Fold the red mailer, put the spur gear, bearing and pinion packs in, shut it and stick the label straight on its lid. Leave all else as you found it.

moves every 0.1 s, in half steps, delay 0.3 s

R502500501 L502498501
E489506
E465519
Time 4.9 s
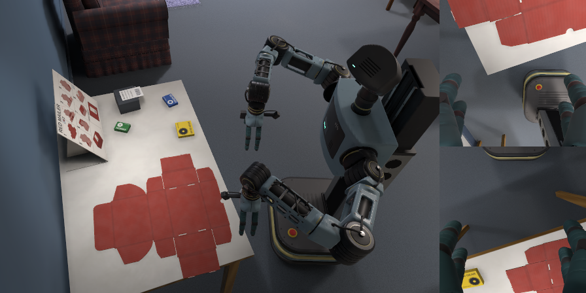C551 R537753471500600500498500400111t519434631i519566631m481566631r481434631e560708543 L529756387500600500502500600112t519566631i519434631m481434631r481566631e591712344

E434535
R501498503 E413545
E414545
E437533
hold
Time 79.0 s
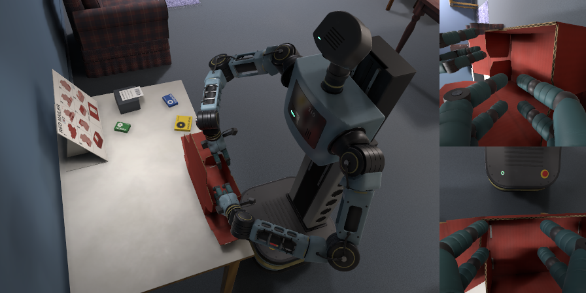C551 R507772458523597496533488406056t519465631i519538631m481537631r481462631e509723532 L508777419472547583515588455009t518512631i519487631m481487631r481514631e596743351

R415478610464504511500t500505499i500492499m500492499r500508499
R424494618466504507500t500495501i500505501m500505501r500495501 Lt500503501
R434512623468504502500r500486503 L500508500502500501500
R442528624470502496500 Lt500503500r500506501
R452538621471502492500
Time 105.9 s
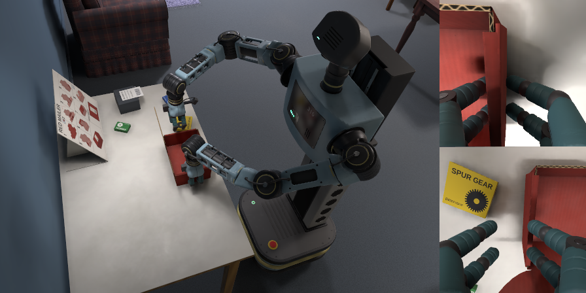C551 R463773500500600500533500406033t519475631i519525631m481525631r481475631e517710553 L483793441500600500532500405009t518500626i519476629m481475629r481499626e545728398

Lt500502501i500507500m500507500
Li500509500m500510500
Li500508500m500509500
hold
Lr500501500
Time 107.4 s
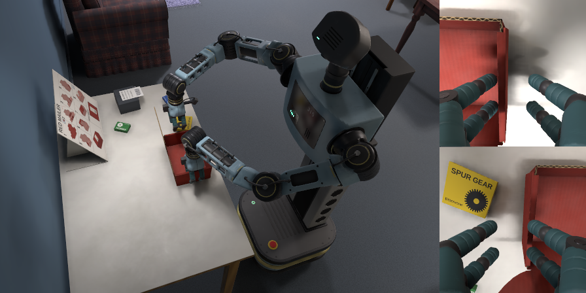C551 R463773500500600500533500406033t519475631i519525631m481525631r481475631e517710553 L483780441499600499532500405034t518525631i519475631m481475631r481525631e544725394

hold
hold
L503498499
hold
hold
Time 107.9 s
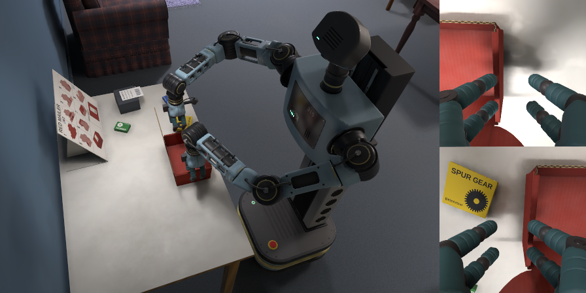C551 R463773500500600500533500406033t519475631i519525631m481525631r481475631e517710553 L484774439500600499532499405034t518525631i519475631m481475631r481525631e543724390

hold
L503498497
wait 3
R505512498500504500500 L501510496500502500500
R508522496499506502500 L500522494501504498500
R510528497 L501528492
R507524498 L500524494502504501500
R504518499 L501518496
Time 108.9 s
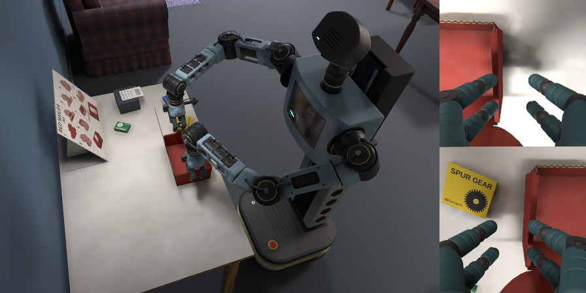C551 R463774500500600500532500405033t519475631i519525631m481525631r481475631e517710553 L484774438500600499532499405034t518525631i519475631m481475631r481525631e543724390

R503516499 L501518496
R502522501e496502494 L501522496
R502526501m500501500 L501526496i500500501
Ri500502501 L501526496m500499501
R501524503503500499500 L501526496i500500502
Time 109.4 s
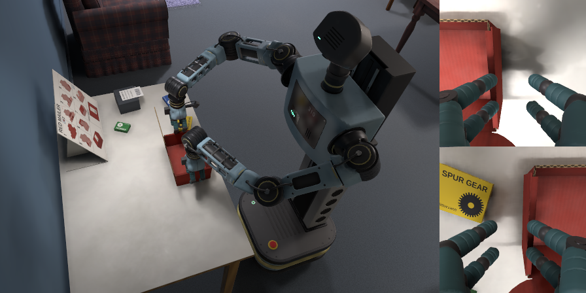C551 R464777499499600499530500405032t519475631i519524631m481524631r481475631e517711553 L484777438499600501530501405034t518525631i519475630m481475630r481525631e544725390

Ri500503502m500502501 Lm500499502
Rm500503501 Lm500498502
Ri500504502
Ri500505503m500504502 Li500499503
Lm500497502
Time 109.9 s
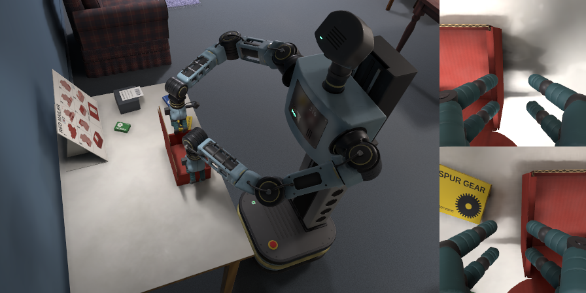C551 R464778499500600498530498405031t519475631i519523630m481523630r481475631e517711553 L484778438499600503530503405033t518525631i519476630m481476630r481525631e544725390

R499514502 L501518496
R499508502i500506503m500504502 L501512496i500498503m500497502
R499502502i500506503 L501506496
R499496502i500506503m500504502 L501500496m500497502
R502486501 L501490496
R503474499 L501478496m500497501
R503462499 L503466499
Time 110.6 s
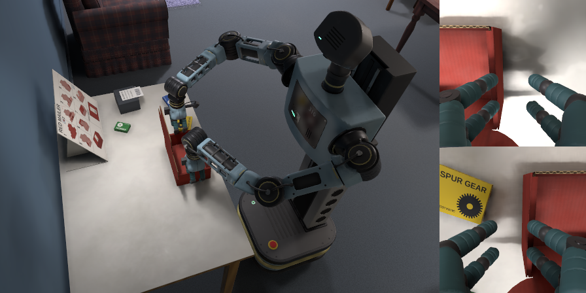C551 R464778499500600498530498405033t519475631i519525631m481525631r481475631e517711553 L484777438500600502530502405034t518525631i519475632m481476632r481525631e544725390

R503454499i500499499m500499499 L504456499i500500499m500500499
R504464499i500497498m500497498 L504466499i500501498m500501498
Ri500496498 L503480499
Lm500501499
hold
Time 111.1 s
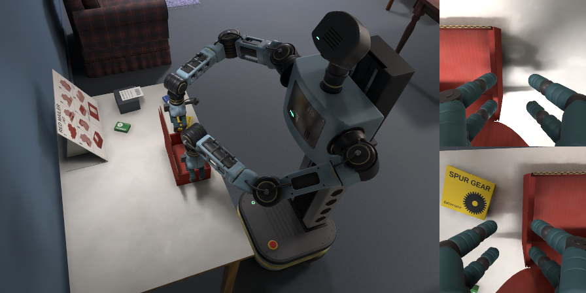C551 R464772499500600500530500405037t519475631i519528633m481527632r481475631e517709554 L484772438500600500530500405035t518525631i519474633m481473632r481525631e543724389

hold
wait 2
R547508512500474500500t500494500i500506500m500507500r500494500 L539504535500514500500t500506500i500494500m500494500r500506500
R586514521500450500500t500482500i500518500m500519500r500482500 L576508568500526500500t500518500i500482500m500482500r500518500
R588512522500450500500t500473500i500527500m500528500r500473500 L614516592500538500500t500529500i500471500m500471500r500529500
R559506514i500523500m500523500r500477500 L632522596500544500500t500528500i500471500m500471500r500530500
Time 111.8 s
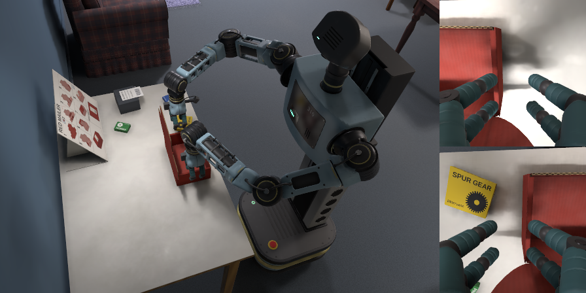C551 R464771499500600500530500405034t519475631i519525631m481525631r481475631e517709554 L484771438500600500530500405034t518525631i519475631m481474631r481525631e543723389

R526502505501486498500 L633538599501546498500i500479499
L621546597501544498500
L587538572501532498500
L553520544t500501500
hold
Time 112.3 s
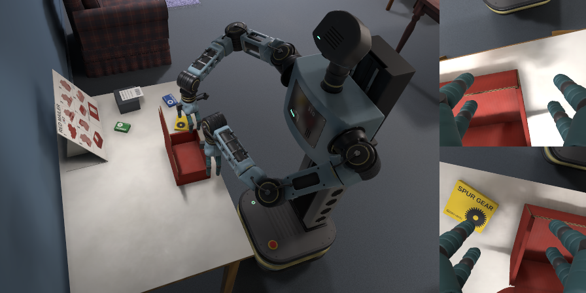C551 R475772503499600500551500414086t519448631i519550632m481551631r481450631e524705561 L502774453499600500508500400095t518557632i519445632m481445632r481555631e547730391

hold
hold
hold
R503498499
R503488499e498488499 L503488499e496484501
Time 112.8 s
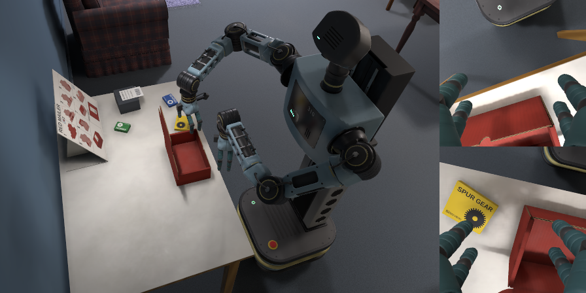C551 R476773502500600500552500415089t519447631i519553631m481553631r481447631e524705561 L513779463500600500494500400102t518559631i519441631m481441631r481559631e549733395

R503472499e498470499 L503472499e496468501
R503454499e500454500 L503454499e496450501
R503444499e500444500 L503444499e497442501
R503444499e500446500 L503446499e499442502
R503458499e498458499 L503458499e499456502
hold
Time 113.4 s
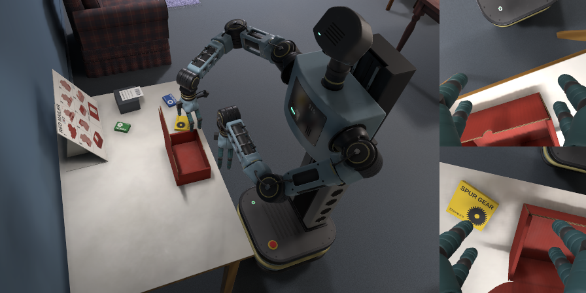C551 R476768502500600500552500415089t519447631i519553631m481553631r481447631e524702561 L513774463500600500494500400102t518559631i519441631m481441631r481559631e548730395

hold
hold
hold
B501498500
B505491500
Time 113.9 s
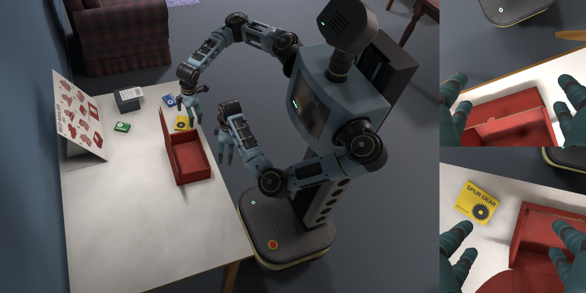C551 R476762502500600500552500415089t519447631i519553631m481553631r481447631e523694561 L513768463500600500494500400102t518559631i519441631m481441631r481559631e548722395

B511480500
B517469499
B522459499
B526451499
B529445499
B531442498
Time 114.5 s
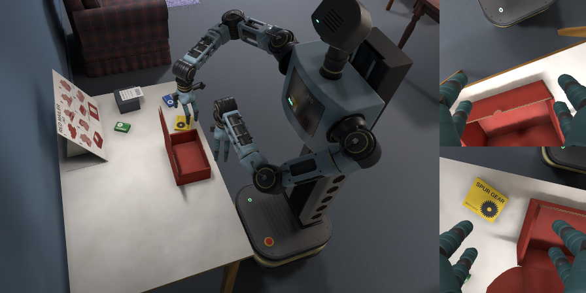C551 R470762507500600500552500415089t519447631i519553631m481553631r481447631e517694566 L508768468500600500494500400102t518559631i519441631m481441631r481559631e542722401

R502498501 B532441498
B531442499
B529446499
B526452499
L503498497 B522460499
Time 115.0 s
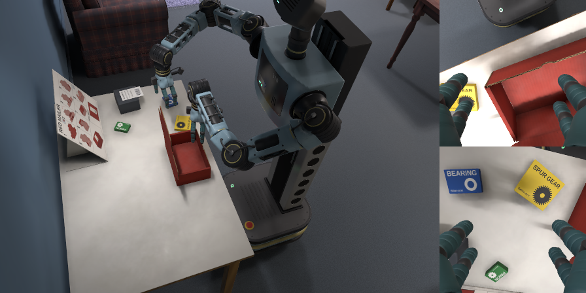C551 R446762531500600500551500414089t519447631i519553631m481553631r481447631e495694588 L484768491500600500493500400102t518559631i519441631m481441631r481559631e518722423

B517469499
B511480500
B505491500
hold
hold
